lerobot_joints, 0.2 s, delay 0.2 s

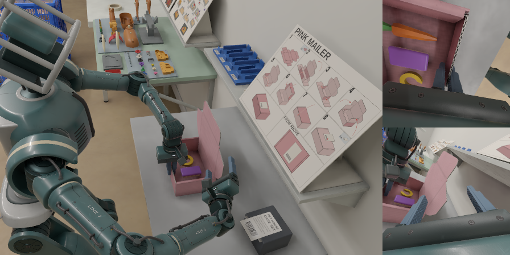R joints 82 59 -105 86 19 48 12, 545 -177 209, 32 95 0, 65 -22 73, 86. L joints 73 13 -88 91 73 -88 -13, 425 -10 41, 0 0 -100, -100 2 0, 8. Torso joints 377. Base. Camera 215 -849 981, 24 73 -64, 96 -26 6
{"right_j1.pos": 82.2, "right_j2.pos": 59.1, "right_j3.pos": -105.4, "right_j4.pos": 85.8, "right_j5.pos": 19.2, "right_j6.pos": 48.0, "right_j7.pos": 12.4, "right_grip.pos": 78, "left_j1.pos": 73.3, "left_j2.pos": 13.2, "left_j3.pos": -88.5, "left_j4.pos": 91.3, "left_j5.pos": 73.4, "left_j6.pos": -87.8, "left_j7.pos": -13.1, "left_grip.pos": 7, "t1.pos": 377.4, "forward.pos": 0.0, "left.pos": 0.0, "turn_left.pos": 0.0}

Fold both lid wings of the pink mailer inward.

{"right_j1.pos": 81.5, "right_j2.pos": 57.2, "right_j3.pos": -104.4, "right_j4.pos": 85.5, "right_j5.pos": 19.7, "right_j6.pos": 46.3, "right_j7.pos": 11.3, "right_grip.pos": 78, "left_j1.pos": 73.3, "left_j2.pos": 13.2, "left_j3.pos": -88.5, "left_j4.pos": 91.2, "left_j5.pos": 73.5, "left_j6.pos": -87.8, "left_j7.pos": -13.2, "left_grip.pos": 0, "t1.pos": 377.4, "forward.pos": 0.0, "left.pos": 0.0, "turn_left.pos": 0.0}
